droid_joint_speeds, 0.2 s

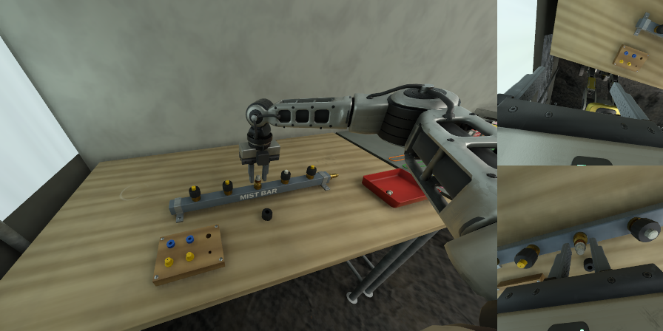R joints 102 39 -106 86 -80 82 -128, 507 -203 81, 0 0 -100, -12 -99 0, 32. L joints -17 137 43 86 135 -105 28, 380 299 373, 0 0 -100, 0 -100 0, 110. Torso joints 376. Base. Head -20 34. Camera 123 -30 417, 77 -28 -57, -34 -94 0

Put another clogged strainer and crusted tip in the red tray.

[-0.01, -0.01, 0.00, -0.01, -0.01, -0.01, 0.00, 0.71, 0.00, 0.00, 0.00, 0.00, 0.00, 0.00, 0.00, 0.00, 0.000, 0.000, 0.000, 0.00, 0.00, 0.00]
